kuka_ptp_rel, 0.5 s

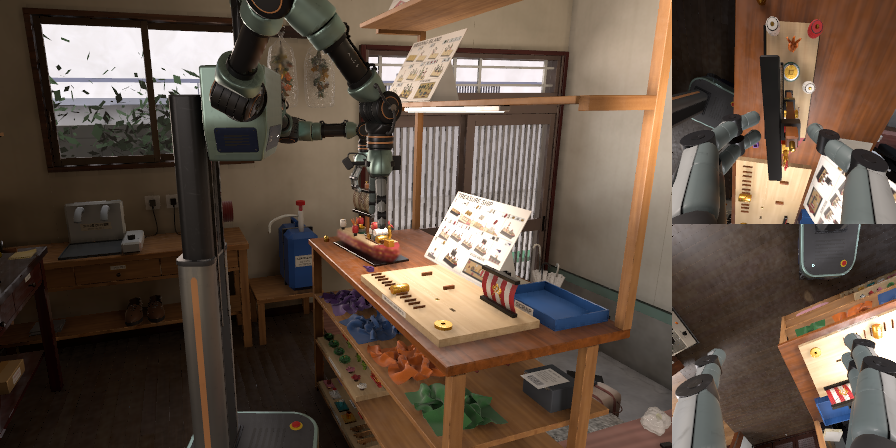R joints -28 137 122 116 -43 -58, 411 -361 363, 0 0 -100, 0 100 0, 126, tips 0 -75 146, 12 74 147, -12 74 147. L joints -1 70 98 70 -91 -146, 417 527 280, 0 0 -100, 89 45 0, 52, tips 0 35 146, 12 -34 147, -12 -34 147. Torso joints 880. Base. Camera 335 -1398 593, -2 97 -24, 100 2 -1

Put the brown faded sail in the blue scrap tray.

R: PTP_REL {A1 -0.05, A2 0.05, A3 -0.05, A4 0.07, A5 0.03, A6 -0.06}
L: PTP_REL {A1 -0.40, A2 0.50, A3 0.36, A4 0.45, A5 0.33, A6 0.36}
